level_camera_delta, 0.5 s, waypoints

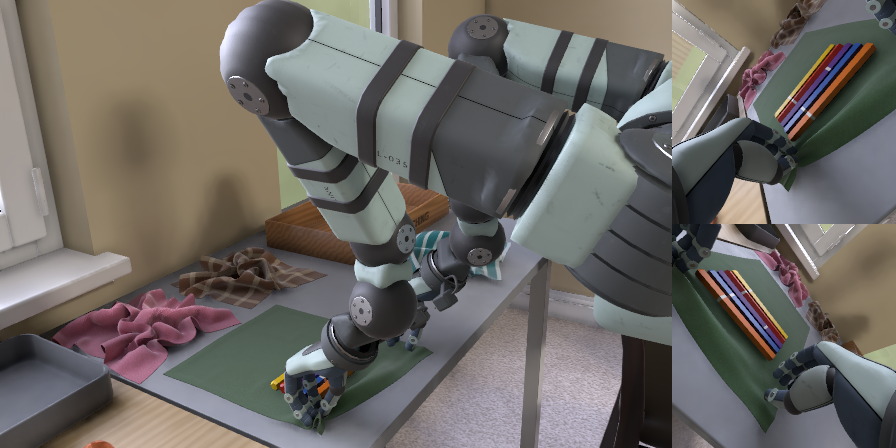R 74 462 806, -4 100 3, -83 -5 56, 15, tips 12 26 105, 17 53 106, 4 54 105, -10 54 102. L -39 470 659, -2 100 1, 82 2 -57, 0, tips 14 -37 102, 20 -47 105, 4 -44 103, -10 -42 102. Base. Camera 1223, -1 33 94, 100 4 0

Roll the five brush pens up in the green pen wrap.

R500500500500500500526t500487500i500513500m500512500r500513500 L500502500500500500500t502478488i497516493m499503498r500500500 B500500500
